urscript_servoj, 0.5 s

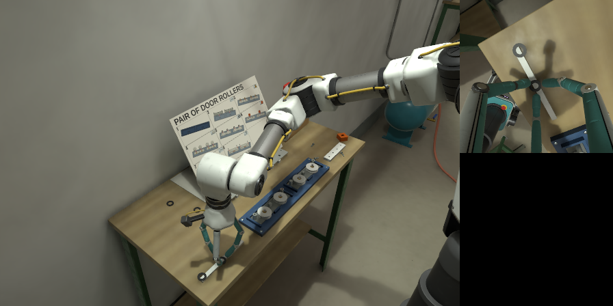R joints 58 38 -80 106 63 -87 163, 529 -127 27, 0 0 -100, -11 -99 0, 23, tips 0 -18 200, 16 9 199, -16 9 199. Torso joints 483. Base. Camera 480 452 801, 3 -80 -60, -100 -3 -1
servoj([1.0127, 0.6557, -1.4016, 1.8432, 1.0962, -1.5134, 2.8429])
rq_move(221)
set_thumb([0.000, -0.018, 0.200])
set_index([0.016, 0.009, 0.199])
set_middle([-0.016, 0.009, 0.199])
set_torso([0.483])
set_base([0.000, 0.000, 0.0000])

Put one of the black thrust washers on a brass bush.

servoj([1.0136, 0.6552, -1.4215, 1.8332, 1.0906, -1.4908, 2.8435])
rq_move(220)
set_thumb([0.000, -0.018, 0.199])
set_base([0.000, 0.000, -0.0006])
